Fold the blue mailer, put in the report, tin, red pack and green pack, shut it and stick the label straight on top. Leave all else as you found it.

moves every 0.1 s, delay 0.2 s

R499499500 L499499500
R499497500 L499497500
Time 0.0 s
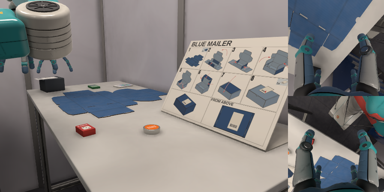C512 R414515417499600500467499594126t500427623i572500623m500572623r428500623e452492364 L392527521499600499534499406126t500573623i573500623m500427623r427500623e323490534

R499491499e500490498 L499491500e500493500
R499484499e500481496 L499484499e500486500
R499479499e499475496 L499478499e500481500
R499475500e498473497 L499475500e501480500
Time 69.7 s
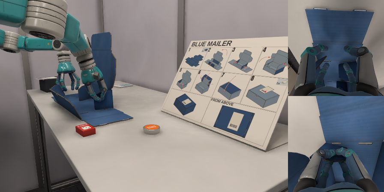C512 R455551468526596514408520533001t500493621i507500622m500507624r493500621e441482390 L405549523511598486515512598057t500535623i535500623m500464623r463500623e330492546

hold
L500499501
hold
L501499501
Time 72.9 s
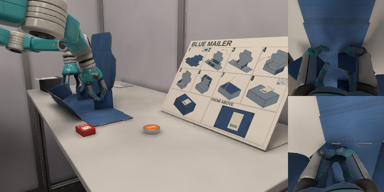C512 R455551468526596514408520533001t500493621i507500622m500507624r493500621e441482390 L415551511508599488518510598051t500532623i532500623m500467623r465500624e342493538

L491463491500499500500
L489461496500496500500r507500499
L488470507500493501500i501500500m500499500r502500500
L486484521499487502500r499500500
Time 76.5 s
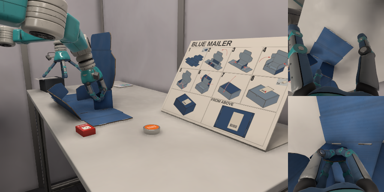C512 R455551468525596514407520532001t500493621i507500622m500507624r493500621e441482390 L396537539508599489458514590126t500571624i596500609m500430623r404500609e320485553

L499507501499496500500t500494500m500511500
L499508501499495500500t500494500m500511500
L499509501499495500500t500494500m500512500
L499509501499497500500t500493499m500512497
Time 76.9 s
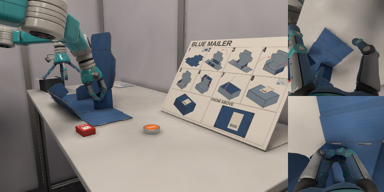C512 R455551468525596514407520532001t500493621i507500622m500507624r493500621e441482390 L395540540509599488452515586096t500557623i596500609m500447623r404500608e319486552

L499509501499498500500t500493500m500512494
L499508501499498500500t500492500m500512490
L499508501499497500500t500492499m500512491
L499508501499497500500t500492497m500509494
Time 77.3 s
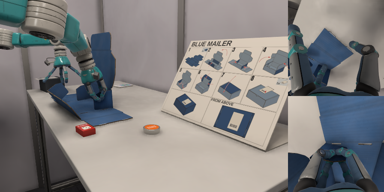C512 R455551468525596514407520532001t500493621i507500622m500507624r493500621e441482390 L395544540509599487448516584076t500549623i596500609m500460620r404500608e318488552

L499509501500497500500t500491493m500504497
L499511501500498500500t500489490m500503499
L499513502t500488491
L499512502500499500500t500491497m500508497r501500501
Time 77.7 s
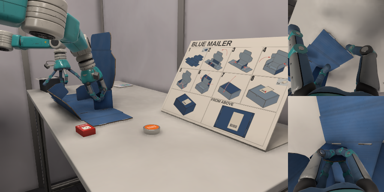C512 R455551468525596514407520532001t500493621i507500622m500507624r493500621e441482390 L395548540510599486445517581053t500538620i596500609m500472612r404500608e317490552

L499511501t500505503m500501500r499500500
L500511501t500503500
L500511501t500500497m500497501
L500512500t500496497
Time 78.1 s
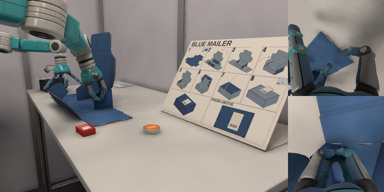C512 R455551468525596514407520532001t500493621i507500622m500507624r493500621e441482390 L394553541510599486443517581039t500529614i596500609m500476610r404500608e317493551

L500512500t500496498
L500512500t500495498i499500501m500510495r503500503
L500510500t500499500i500500499m500499500r501500500
L501507499m500498501
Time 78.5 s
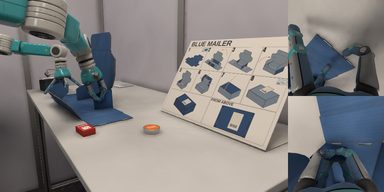C512 R455551468525596514407520532001t500493621i507500622m500507624r493500621e441482390 L394559541510599486443517581041t500528611i596500609m500474611r403500608e317495550

L501504499t500501501i501500499r499500499
L500503500i502500498r498500498
Li502500498r498500498
Li503500497r497500497
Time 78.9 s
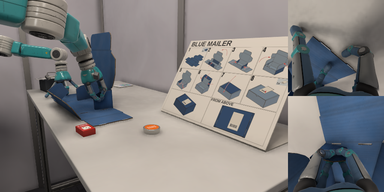C512 R455551468526596514407520532001t500493621i507500622m500507624r493500621e441482390 L394562541510599486443517581038t500526610i594500611m500474611r406500611e318497549

hold
Lt500502502
Lt500502503
L502501497
L506500493
L508500489t500502503
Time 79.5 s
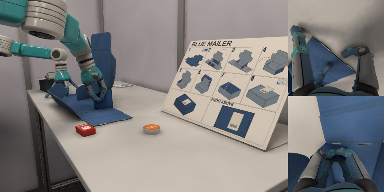C512 R455551468526596514407520532001t500493621i507500622m500507624r493500621e441482390 L394562541510599487443516581038t500526610i594500611m500474611r406500611e318497549

L508501489
L506501491
L505501492
L505501492
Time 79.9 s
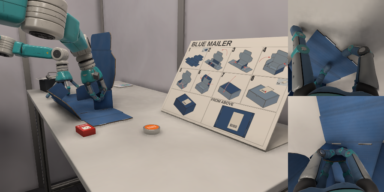C512 R455551468526596514407520532001t500493621i507500622m500507624r493500621e441482390 L397562538509599487443516581041t500528612i594500611m500474611r406500611e320497548

L504500493t500496500
L503498494t500494499
L503496495t500492498
L503494495t500491497
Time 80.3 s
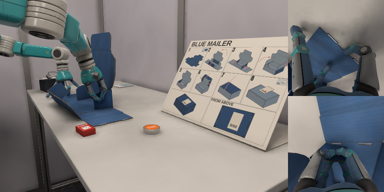C512 R455551468526596514407520532001t500493621i507500622m500507624r493500621e441482390 L398561537509599488443515581045t500533614i594500611m500474611r406500611e321497548

L503492496t500489496
L503489496t500488495
L505486494t500487495
L507484491t500487494
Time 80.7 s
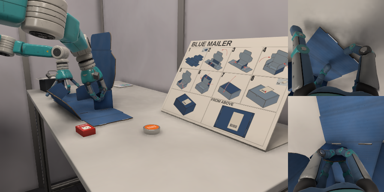C512 R455551468526596514407520532001t500493621i507500622m500507624r493500621e441482390 L397559537509599487443516581045t500532614i594500611m500474611r406500611e321496548

R498508499 L508483489
L509483487t500487493
L511485485
L510489486t500487494
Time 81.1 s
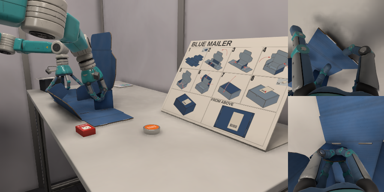C512 R455551468526596514408520533001t500493621i507500622m500507624r493500621e442482390 L398553535509599487443515580042t500530612i594500611m500474611r406500611e322494549

L508496489
L505501492498501499500
Lt500496501r497500497
Lt500500504
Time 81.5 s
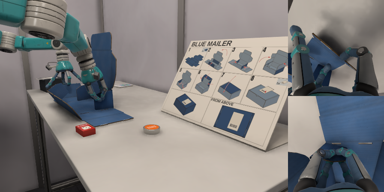C512 R455551467526596514408520533001t500493621i507500622m500507624r493500621e442482390 L401549532509599487443516581032t500519604i594500611m500474611r406500610e324492549

L502504497t500503507i503500497
Lt500504508
Lt500506509
Lt500507510
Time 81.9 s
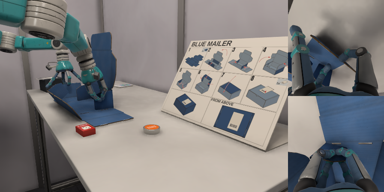C512 R455551467526596514408520533001t500493621i507500622m500507624r493500621e442482390 L401548532510599487443517581030t500518604i594500610m500474611r406500610e324492549

Lt500507510
Lt500505508
hold
Lt500495500
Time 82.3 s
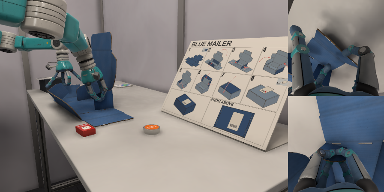C512 R455551467526596514408520533001t500493621i507500622m500507624r493500621e442482390 L400548532509599487443516581043t500531614i594500610m500474611r406500610e324492549

Lt500490498
Lt500487496
L503502496t500485494
L500502498498500499500t500485494
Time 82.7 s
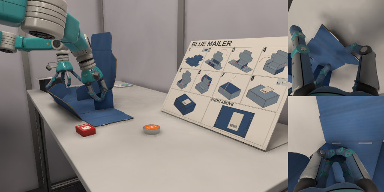C512 R455551467526596514408520533001t500493621i507500622m500507624r493500621e442482390 L400549532509599487443515581049t500536617i594500610m500474611r406500610e324492549

L497503502t500485493
L493506507t500487494
L488505512499501499500t500499499i502500498m500501500r498500498
L483495514501504500500t500501499m500498500
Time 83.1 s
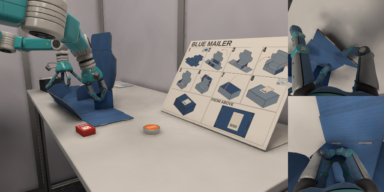C512 R455551467526596514408520533001t500493621i507500622m500507624r493500621e442482390 L399550534509599487443516580038t500525612i594500610m500474611r406500610e323492549

L480485513502509500500t500507501m500496500
L478486508503514500500t500506500
L477491504503517501500t500506501i502500498m500496500r498500498
L477493502504517501500t500504502m500497502
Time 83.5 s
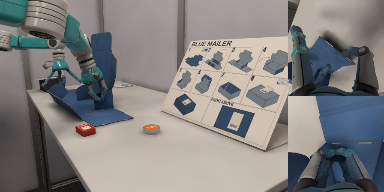C512 R455551468526596514408520533001t500493621i507500622m500507624r493500621e442482390 L392547539509599488451515586041t500527611i594500611m500472611r406500611e316490552

L477493502504517501500t500504504m500495504
L477493502504518501500t500503503i502500498r498500498
L477493502504518501500t500503503m500496504
L477493502504517500500t500503503
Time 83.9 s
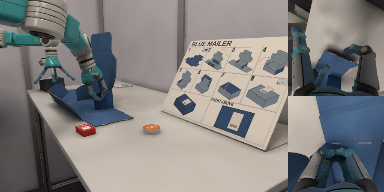C512 R455551468526596514408520533001t500493621i507500622m500507624r493500621e442482390 L380544540505600492478509597053t500533614i593500612m500466614r407500612e306485555

L479494502503515500500i502500498r498500498
L488496502502509501500i504500496
Lr496500496
hold
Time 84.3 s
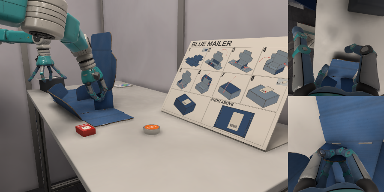C512 R455551468526596514408520533001t500493621i507500622m500507624r493500621e442482390 L372542541503600496498504600059t500536617i592500613m500464617r408500613e300482556

L501499500499500500500
L500499500
hold
Lt500501500m500499500
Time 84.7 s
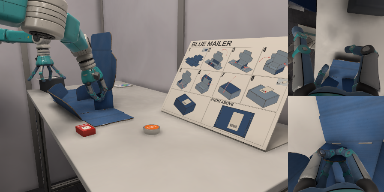C512 R455551468526596514408520533001t500493621i507500622m500507624r493500621e442482390 L372541541503600496499504600059t500536617i592500612m500464617r408500612e300481557

Lt500506503i500500499m500494503r500500499
Lt500518507i493500505m500482507r507500505
Lt500528507i485500509m500473507r515500509
Lt500528502i484500508m500475503r515500508
Lt500517499i490500504m500481499r510500504
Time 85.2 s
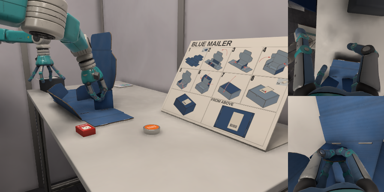C512 R455551468526596514408520533001t500493621i507500622m500507624r493500621e442482390 L372542541503600496499504600084t500549623i586500617m500452622r414500617e300481557

Lt500508498i497500500r503500500
Li501500498r499500498
Li503500498r497500498
L498502501501501500500i504500497r497500497
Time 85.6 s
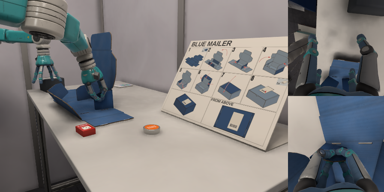C512 R455551468526596514408520533001t500493621i507500622m500507624r493500621e442482390 L372542541503600496499504600126t500572623i569500626m500429623r430500626e300481557

L491509501502505501500i504500497
L483517501502509501500
L479522501502510501500i502500498
L480525500503510502500
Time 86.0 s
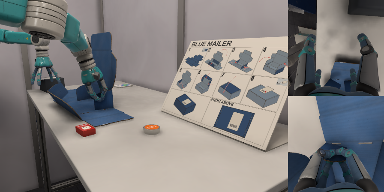C512 R455551468526596514408520533001t500493621i507500622m500507624r493500621e442482390 L370544541502600497504503600126t500573623i571500624m500428623r430500624e299481557

L488527499502507501500
L496525498
L501517496
L505508494
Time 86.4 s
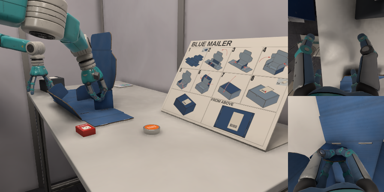C512 R455551468526596514408520533001t500493621i507500622m500507624r493500621e442482390 L363556541500600500516500599126t500573623i572500623m500428623r428500623e294484556

L506502493
L505499494
L504498495498500499500
L503498496495500497500
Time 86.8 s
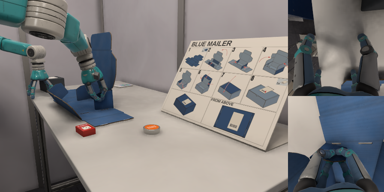C512 R455551468526596514408520533001t500493621i507500622m500507624r493500621e442482390 L365559538500600500516500599126t500573623i572500623m500428623r428500623e296488555

L503497495493501495500
L504495494493501494500r497500499
L505495492494500494500r496500499
L506495491496500493500
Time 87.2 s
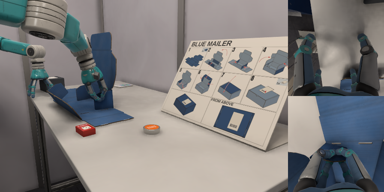C512 R455551468526596514408520533001t500493621i507500622m500507624r493500621e441482390 L366558537506600493516506599126t500573623i572500623m500428623r431500624e294488555

L506495490497501493500r495500498
L507494490499500493500
L507494490500500493500
L507494490501500492500r498500499
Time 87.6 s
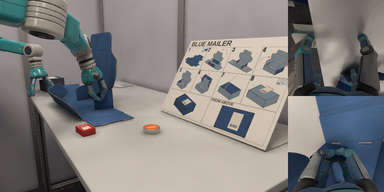C512 R455551468526596514408520533001t500493621i507500622m500507624r493500621e442482390 L368556533516598488516510598126t500573623i572500623m500428623r427500623e291488555

L509493488502499490500
L510491486502498489500
L512488484502499489500
L513486483503500490500r499500500
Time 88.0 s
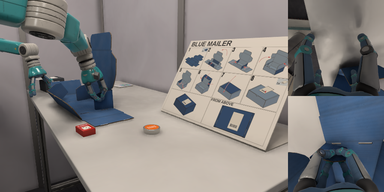C512 R455551468526596514408520533001t500493621i507500622m500507624r493500621e441482390 L372554528529595490516506599126t500573623i572500623m500428623r426500623e289488554

L514485481506499491500r499500500
L514486481507498492500r500500499
L509491488r500500499
L504497496502500499500
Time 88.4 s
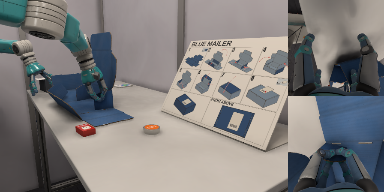C512 R455551468526596514408520533001t500493621i507500622m500507624r493500621e441482390 L378548521543590497514497599126t500573623i572500623m500428623r427500623e289491554

L501499500501500500500
Lr498500500
hold
Lr498500500
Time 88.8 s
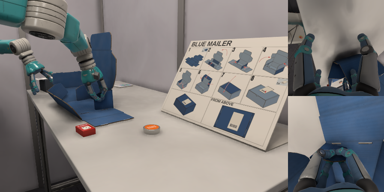C512 R455551468526596514408520533001t500493621i507500622m500507624r493500621e441482390 L380546519545589500513494599126t500573623i572500623m500428623r429500623e291494553

L502499498501500500500
L507495489504499498500r498500499
L513492480506498496500
L516492477507497495500
L517494477508497495500
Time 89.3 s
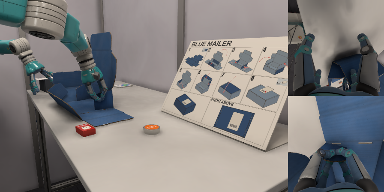C512 R455551468526596514408520533001t500493621i507500622m500507624r493500621e441482390 L381545517547588502512491599126t500573623i572500623m500428623r428500623e293495552

L516497479507498496500
L515499481505498497500e527513489
L513501485503499498500
L511501488502501499500t500496500i496500500m500504500r505500501
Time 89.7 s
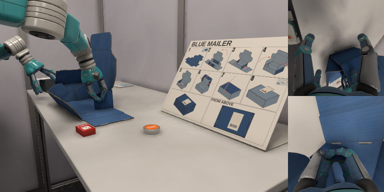C512 R455551468526596514408520533001t500493621i507500622m500507624r493500621e441482390 L388543508553584513507480598126t500573623i572500623m500428623r426500622e305504548

L508500493501501499500t500491503i488500504m500512504r514500505
L505499498501501499500t500483504i475500505m500525505r527500506
L504499500502502499500t500473503i460500502m500540502r543500503
L505499499t500475501i462500498m500538498r541500499
